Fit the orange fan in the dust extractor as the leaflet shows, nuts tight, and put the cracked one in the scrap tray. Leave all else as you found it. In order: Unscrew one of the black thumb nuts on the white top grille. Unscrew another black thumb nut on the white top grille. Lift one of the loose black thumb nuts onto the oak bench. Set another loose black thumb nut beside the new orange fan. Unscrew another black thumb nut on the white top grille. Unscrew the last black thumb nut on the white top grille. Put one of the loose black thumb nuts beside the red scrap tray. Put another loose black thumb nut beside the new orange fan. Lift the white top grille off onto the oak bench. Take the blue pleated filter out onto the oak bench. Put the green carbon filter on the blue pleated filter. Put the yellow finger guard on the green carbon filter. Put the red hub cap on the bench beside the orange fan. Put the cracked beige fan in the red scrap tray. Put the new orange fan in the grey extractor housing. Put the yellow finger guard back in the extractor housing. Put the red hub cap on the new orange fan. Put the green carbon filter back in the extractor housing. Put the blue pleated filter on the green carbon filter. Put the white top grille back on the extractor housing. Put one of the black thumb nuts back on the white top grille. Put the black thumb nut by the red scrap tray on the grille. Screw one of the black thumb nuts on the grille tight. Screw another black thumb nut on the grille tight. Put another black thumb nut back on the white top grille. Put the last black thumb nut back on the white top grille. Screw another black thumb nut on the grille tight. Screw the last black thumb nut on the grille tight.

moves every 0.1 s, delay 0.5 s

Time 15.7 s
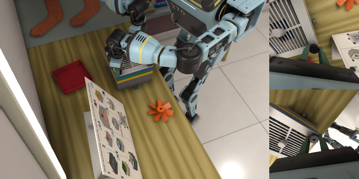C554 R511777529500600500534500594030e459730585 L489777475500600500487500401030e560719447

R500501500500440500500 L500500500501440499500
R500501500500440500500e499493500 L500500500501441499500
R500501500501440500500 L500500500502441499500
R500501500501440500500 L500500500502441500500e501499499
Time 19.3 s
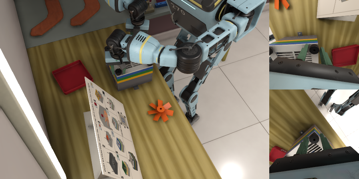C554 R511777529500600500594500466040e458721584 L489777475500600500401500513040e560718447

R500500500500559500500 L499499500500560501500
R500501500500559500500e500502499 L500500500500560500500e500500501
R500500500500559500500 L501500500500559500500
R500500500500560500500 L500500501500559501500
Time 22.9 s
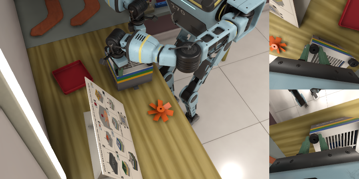C554 R511777529501600500552499415029e458721585 L489777475501600499431501573030e560718447

R499501500500442501500 L500501500501442501500
R500501500500445500500e500495499 L500501500501445501500e502499498
R500501500500464500500 L500501500500464501500
R500501500500485500500 L500501500500486501500
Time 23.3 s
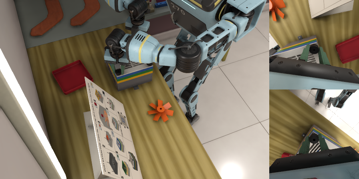C554 R511777529501600500599499483029e458720585 L489777475501600499400501495030e560717448

L500501500500497501500
hold
hold
R500501500500509500510 L500501500500509501510
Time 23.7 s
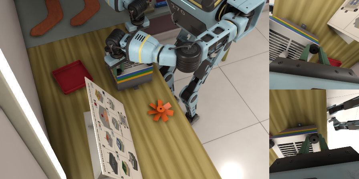C554 R511777529500600500586500550029e457719584 L489777475501600500427501432030e560717448

R500501500500520500500 L500501500500520501500
R500501499500537501500 L500500500500537501500
R500500499500551501500 L500499500500551501500
R500500500499558500500e500501501 L500500500500558501500e501499499
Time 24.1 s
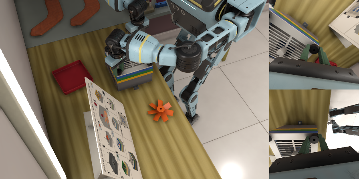C554 R511777529500600500583500556029e458719584 L489777475501600500431501428030e560717448

R500500500499559500500 L500501500500559501500
R500500500500559500500 L500500500500560500500
R500500500500559500500 L500500500500560500500e499499501
R500500500500560500500 L499500500500559500500
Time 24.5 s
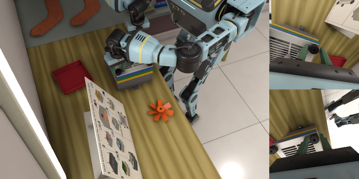C554 R511777529500600500600500509039e458720584 L489777475500600500405500470040e560718447

R500500500500560500500e500501500 L500500500500559501500
R500500500500559500500 L500501501500559500500
R500500500500559500500 L500500500499559500500e501499500
R501500500500559500500 L500500500500560501500
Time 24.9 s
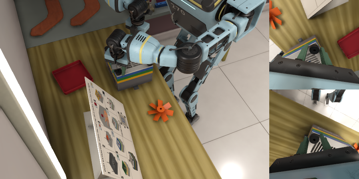C554 R511777529500600500578500438039e458721584 L489777475500600500410500545040e560718447

R500500500500560500500 L500500500500560501500
R500500500500560500500e500502500 L500500500500559500500e499499501
R500500500500560500500 L500500500499559500500
R500500500500559500500 L500500500499560501500
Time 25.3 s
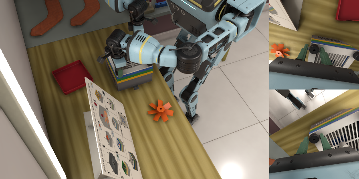C554 R511777529500600500502500400039e458722585 L489777475500600500476500597040e560718447

R500500500500559500500 L500500500500560501500e499499500
R500500500500559500500e500502500 L500500500500559500500
R500500500500559500500 L500500500500559500500
R500500500500560500500 L500500500499560500500
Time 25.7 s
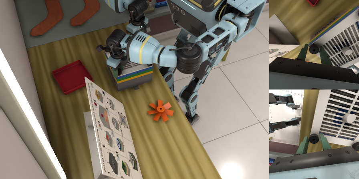C554 R511777529500600500417500444039e458724585 L489777475500600500568500573040e560718447

R500500500500560500500e501503501 L500500500500559501500e500499500
R500500500500559500500 L500500500500559501500
R500500500500555500500 L500500499500555501500
R500501500500534500500 L500501500500534500500
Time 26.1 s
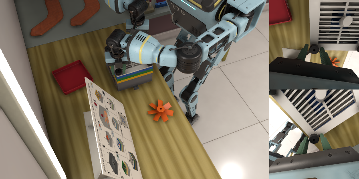C554 R511777529500600500404500527039e458726584 L489778475500600500600500494040e560718447

R500500500500506500460 L500500500500506500460
R500500500500476500500 L500500500500476500500e499496500
R500500500500454500500e499494499 L500500500500454500500
R500500500500444500500 L500499500500444499500
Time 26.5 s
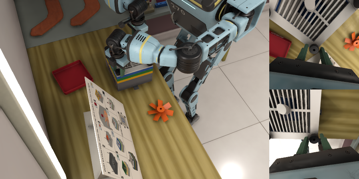C554 R511777529500600500449500586039e458727585 L489777475500600500568500427040e560718447

R500500500500442500500 L500499500500442499500
R500500500500442500500 L500499500500442499500e501499500
R500500501500442500500 L500500500500442499500
R500500501500442500500 L500500500501442499500
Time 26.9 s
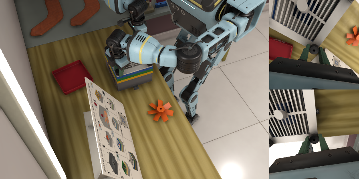C554 R511777529500600500445500583030e458728585 L489778475500600500572500430030e560718447

R500500501500442500500e499494500 L500500500501441499500e499499501
R500500501500442500500 L500500500501442499500
R499501501500442500500 L500500500502442499500
R499501501500441500500 L500500500502442499500e500500500
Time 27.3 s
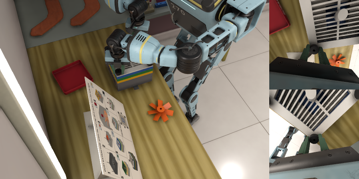C554 R511777529500600500401500513030e458726584 L489778475499600500600501508030e560718447

R499501501500442500500 L500500500502442499500
R499501500500442500500e500495500 L500500500502442500500
R499501500501442500500 L500500500502442500500
R499501500500442500500 L500500500502441500500e503499498
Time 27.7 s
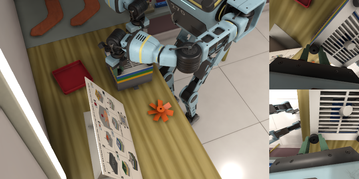C554 R511777529500600500425500434030e458724584 L489777475499600499559501581030e560718447

R499501500500442500500 L500500500502441501500
R499501500501442500500 L500500500502442501500
R499501500500442500500 L500500500502442501500e503500497
R499501500500442500500 L500500500502442502500
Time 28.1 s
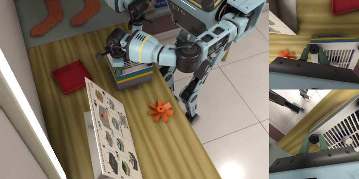C554 R511777529500600500501500400030e458723584 L489777475500600498478502597030e560718447

R499501500500442500500e501494499 L500500500501442502500
R499501500500442501500 L500500500501442502500
R499501500500442501500 L500500500501442502500e502499497
R499501500500445500500 L500500500500445502500
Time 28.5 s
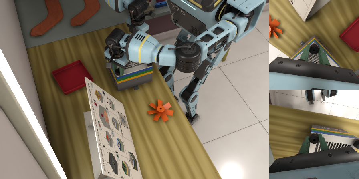C554 R511777529500600500583500444030e458721584 L489777475502600499407502537030e559717448

R500501500500463501500 L500500500500463502500
R500501500500486501500
hold
hold
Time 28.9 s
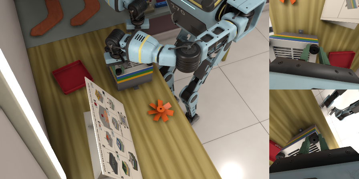C554 R511777529500600500597500526030e457719584 L489777475502600500411501454030e560717448

R500501500500508500510 L500500500500508502510
R500501500500519500500 L500500500500519502500
R500501500500537501500 L500500500500537502500
R500500500500551501500e500500499 L500500500500552502500e501498499
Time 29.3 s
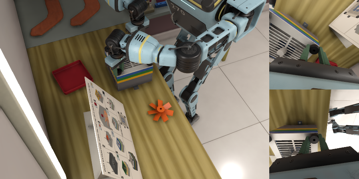C554 R511777529500600500583500556030e457719584 L489777475501600500431501428030e560717447

R500500500500558500500 L500500500500559502500
R500499500500560500500 L500500500500561502500
R500500500500559500500 L499501500500560501500e501500499
R500500500500559500500e501502499 L499500500500559501500
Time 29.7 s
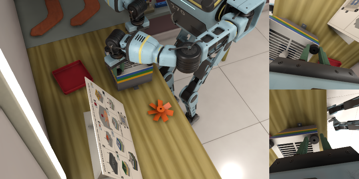C554 R511777529500600500596500530040e458720584 L489777475501600500414501450030e560718447

R500500500500559500500 L500500500500559501500
R500500500500560501500 L500500500500560501500
R500501500500560500500e500502499 L500501500499560500500e501500501
R500500500500560500500 L500500500499559500500
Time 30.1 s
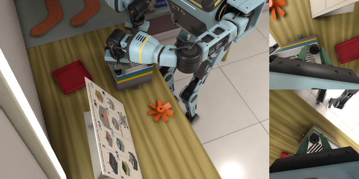C554 R511777529500600500590500456040e458721585 L489777475500600500403500524040e560718447

R500500500500559500500 L500499501500559500500
R501500500500559500500 L500500500500559500500e500500500
R500500500500559500500 L500500500500560501500
R500500500500559500500e500501500 L500500500500559501500
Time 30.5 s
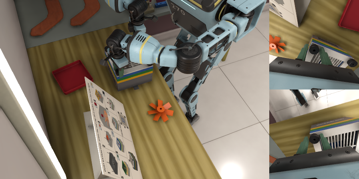C554 R511777529500600500513500401040e458722584 L489778475500600500466500594040e560718447

R500500500500560500500 L500500500500559500500
R500500500500559500500 L500500500499559500500e499498501
R500500500500560500500 L500500500499560501500
R500500500500560500500 L500500500500560501500
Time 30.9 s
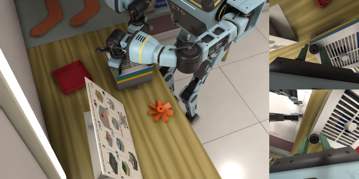C554 R511777529500600500432500426040e458724585 L489777475500600500551500586040e560718447

R500500500500559500500e500502500 L500500500500559500500e500499501
R500500500500559500500 L500500500500559500500
R500500500500559500500 L500500500500560501500
R500500500500555500500 L500501500500555501500e500499500
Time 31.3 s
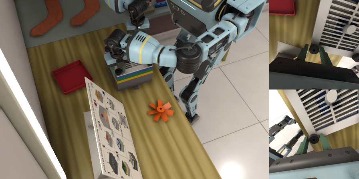C554 R511777529500600500400500494040e458725585 L489777475500600500596500527040e560718447

R500500499500534500500 L500500500499533500500
R500500500500507500460 L500499500499507500460
R500501500500476500500 L500501500500476500500
R500500500500454500500 L500500500501453500500
